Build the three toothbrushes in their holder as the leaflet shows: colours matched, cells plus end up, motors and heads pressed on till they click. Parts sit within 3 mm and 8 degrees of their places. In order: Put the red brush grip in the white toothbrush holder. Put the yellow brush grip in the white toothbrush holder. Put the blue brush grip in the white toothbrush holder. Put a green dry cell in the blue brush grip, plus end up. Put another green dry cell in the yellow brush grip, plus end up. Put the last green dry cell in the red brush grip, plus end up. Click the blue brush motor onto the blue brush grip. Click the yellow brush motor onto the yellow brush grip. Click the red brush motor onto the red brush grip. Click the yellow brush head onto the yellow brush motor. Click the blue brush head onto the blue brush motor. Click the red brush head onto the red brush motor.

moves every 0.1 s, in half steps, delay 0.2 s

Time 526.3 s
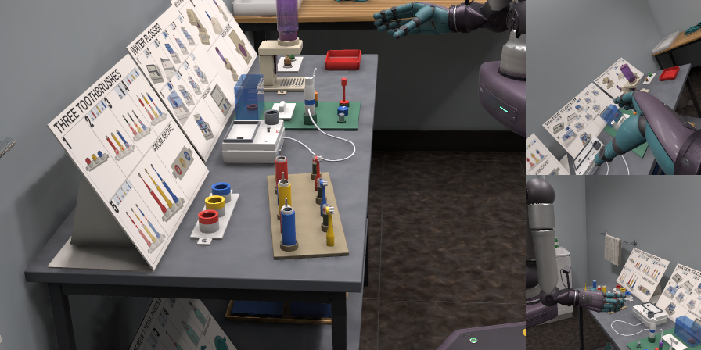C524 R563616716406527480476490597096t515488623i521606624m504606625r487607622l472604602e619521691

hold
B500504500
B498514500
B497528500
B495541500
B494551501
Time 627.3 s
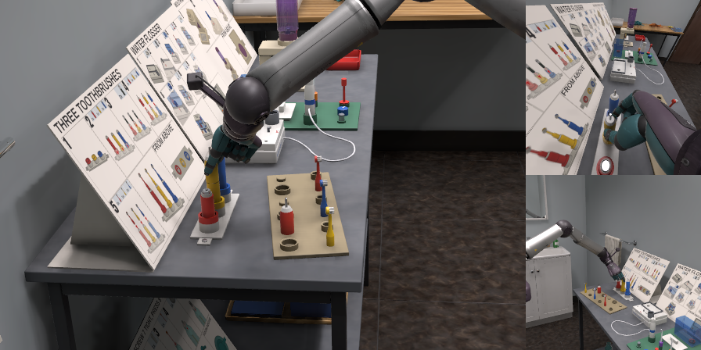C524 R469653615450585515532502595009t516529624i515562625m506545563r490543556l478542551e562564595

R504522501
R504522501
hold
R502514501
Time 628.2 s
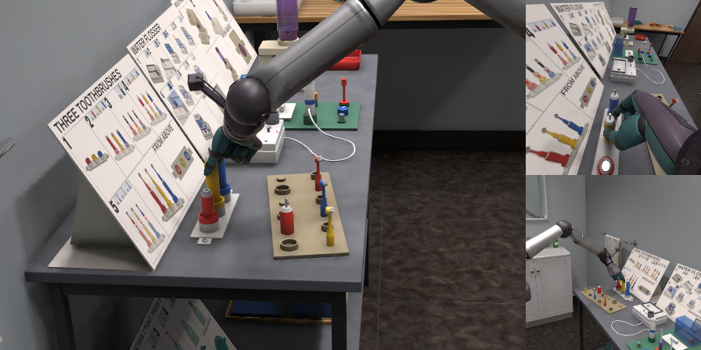C524 R469653616450585515532502595009t516529624i515562625m506545563r490543556l478542551e562564595

hold
R502498501
hold
hold
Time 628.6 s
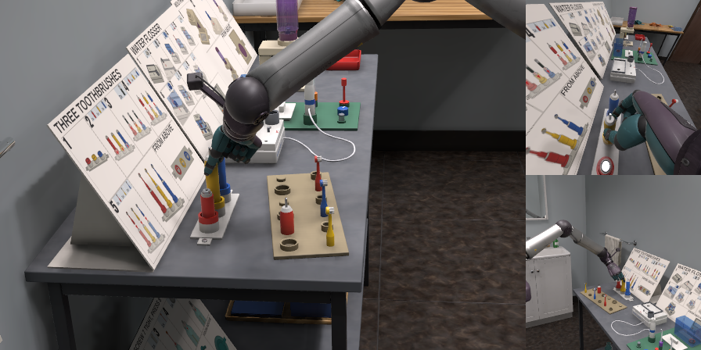C524 R469653616450586515532502595009t516529624i515562625m506545563r490543556l478542551e562564595

hold
Rt502529489i506470487
Rt500513497i502487496
Rt500499500i500501500
Rt501497500i500503500
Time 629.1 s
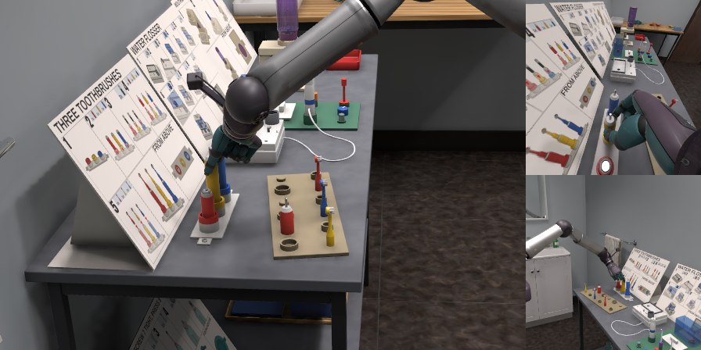C524 R469653616450586515532502595009t515529624i515562626m506545563r490543556l478542551e562564595

Rt501496500i500505500
Rt500491500i500510500m500498503r500498503l500499501
Rm500498505r500499503l501497503
Rt499495500i500506500m500498508r500498506l501498505
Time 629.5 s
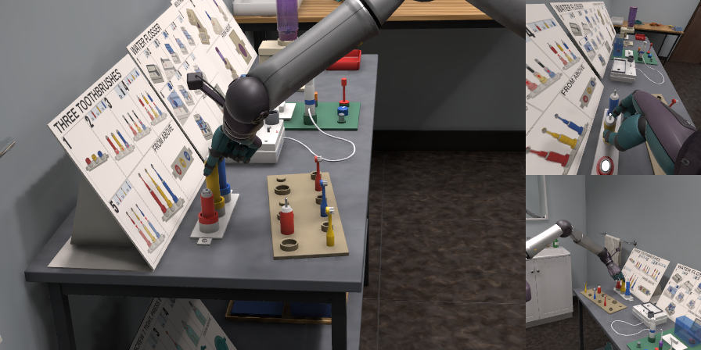C524 R469653616450586515532502595015t516526624i515566626m506545563r490543556l478542551e562564595

Rt500499500m500500506l500499503
Rt500501500m500501506l500500502
R504498501r500500502l500500502
R516500496i500499500r500500502
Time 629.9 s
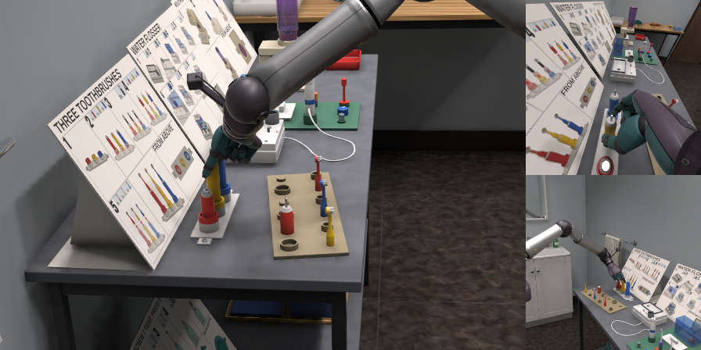C524 R469653616450586515532502595024t515519624i515574626m506543571r490541562l478539556e562564595

R535502486500498500500r500500502
R562502469500496500500r500500502l501500502
R585504452502494501500
R602504436502492499500
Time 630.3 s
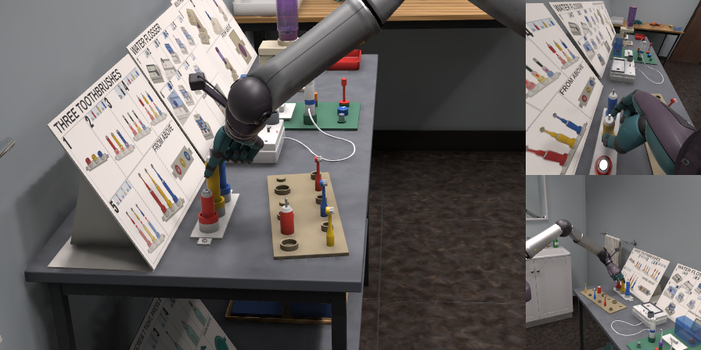C524 R473653614450586514531502595023t515520624i515573626m506544574r490541564l478539558e564560594

R608508427502490499500r500499501l500500501
R608512421501488498500
R608520421501486498500
R601528432501488498500
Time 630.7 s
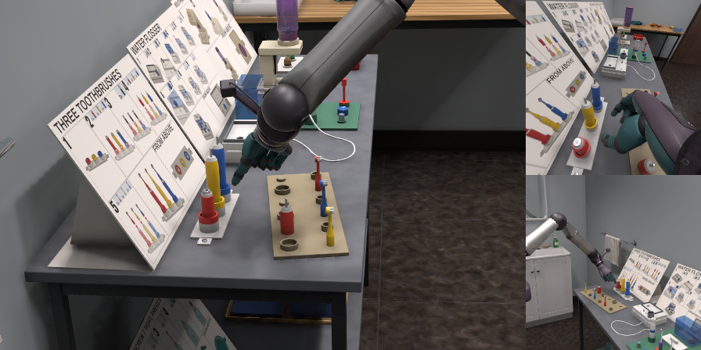C524 R487654604450585513527501596023t515520624i515573626m506544574r490540566l479539559e570551589

R593536446501488498500
R574534464
R556530478501494498500
R534518488
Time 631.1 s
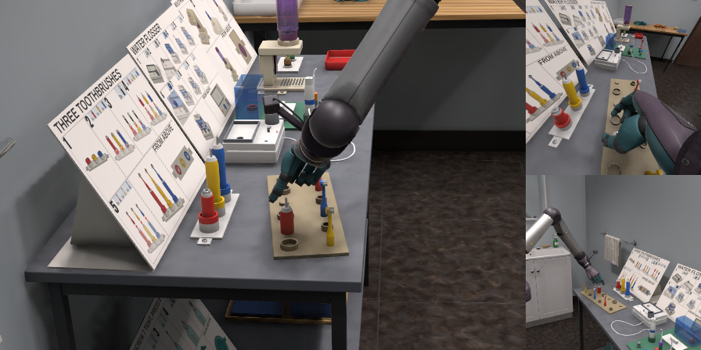C524 R502659593449586510520501598023t515520624i515573626m506544574r490540566l479539560e574547583

hold
R508504500500498500500
hold
hold
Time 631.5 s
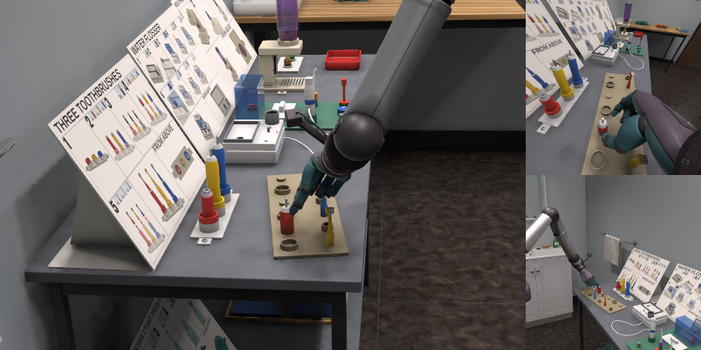C524 R507662591450586509518500598023t515520624i515573626m506544574r490540566l479539560e575547582

hold
hold
R491516504
R481530507t500505500i500494500e480530489
R475542510
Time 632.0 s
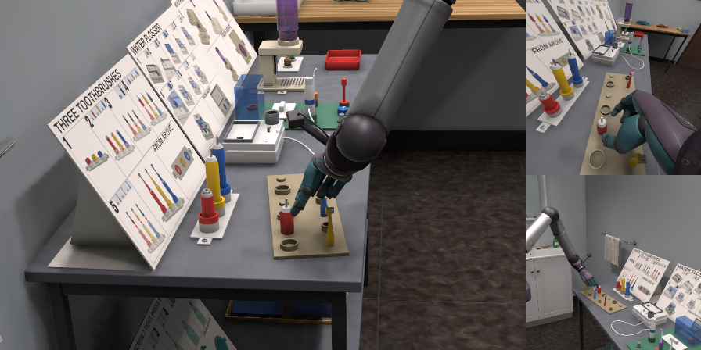C524 R507662591450586509518500598023t515520624i515573626m507544574r490540566l479539560e574547582

R477540508i500494499
R484526506t500504500i500493499
R493514504499500502500t499504500i500494500
Ri500496500
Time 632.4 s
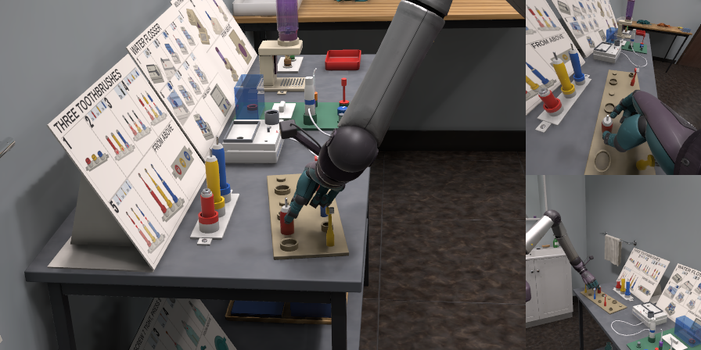C524 R504668592450586509518500598015t516525624i515567625m507544574r490540566l479539560e571553580

Rt500504500i500501500
Rt501504499i501495498
Rt501508498i502489497m500500497r500500497l500500498
Rt501512496i502484495l501500497
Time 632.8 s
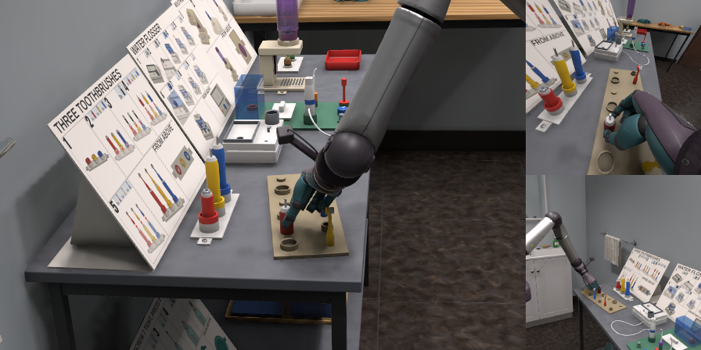C524 R503669592449586509518500598011t515528624i515565626m507544574r490540566l479539560e570553580

Ri502486496m500500497r500500497
Rt501513496i502486496m500500497r500500497l501501497
Rm500500497r500500497
R501494502t501513497m500500497l501500498
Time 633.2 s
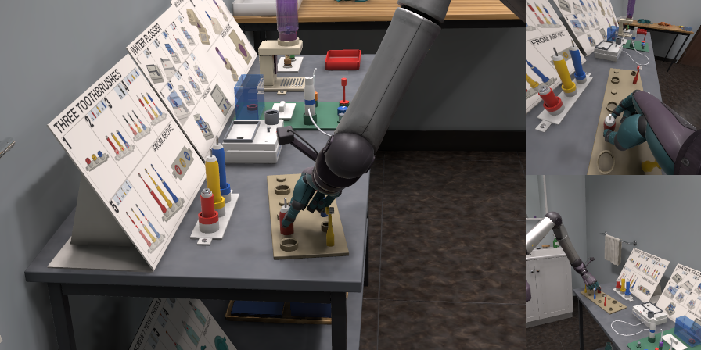C524 R503669592449586509518500598010t515528624i516563625m507544571r490540563l479539557e570553580

R499476502m500500497r500500497l500500498
R498452501500502500500
R482436504500506500500m500500497r500501497l500500498
R463430507500510500500
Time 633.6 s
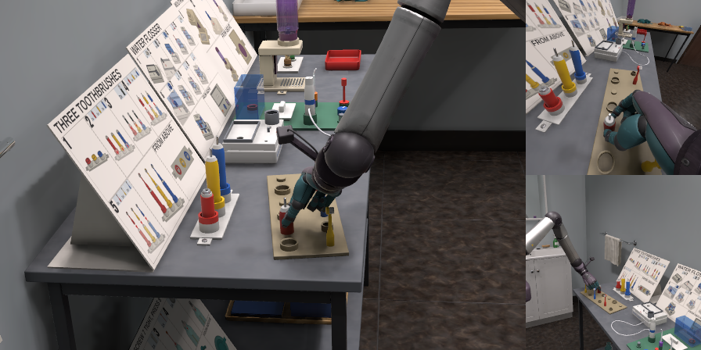C524 R503667592449586509518500598010t515528624i516562625m507544567r490540559l479540554e571551581

R437430510500512500500m500500497r500501498l500501498
R413432514500512500500
R398436518500514500500
R393444521500512500500m500501499r500501499l500501499
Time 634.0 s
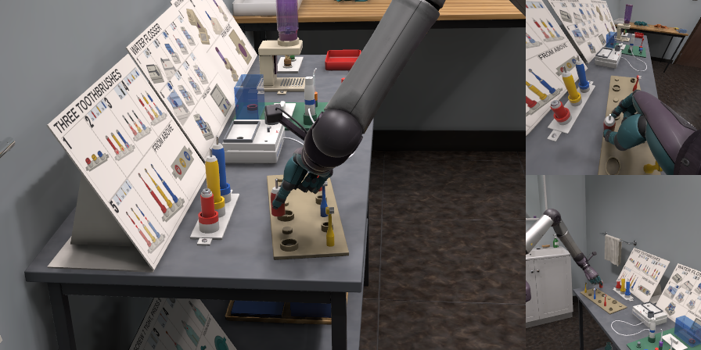C524 R496657593450586512523500597010t515528624i516562625m507544564r490541557l479540552e572550584

R399458521500512500500
R409470521499510502500
R429482518t502514496r499502499
R450490516499504502500
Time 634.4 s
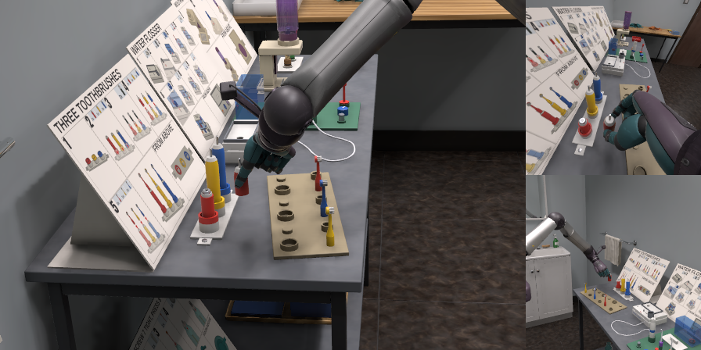C524 R478649596451586516530500595010t515528624i516562625m507545563r490542556l478542551e566557586

R472496511
R486498505
hold
hold
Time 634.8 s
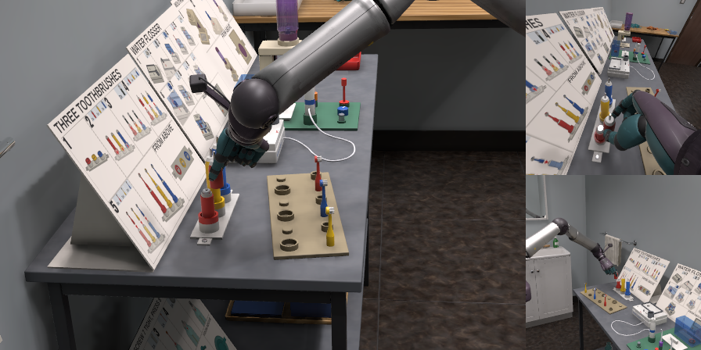C524 R471648598451586516532500595010t516528624i516562625m507545563r490543556l478542551e564562587

hold
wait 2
R499500502
R497500505
R492502506
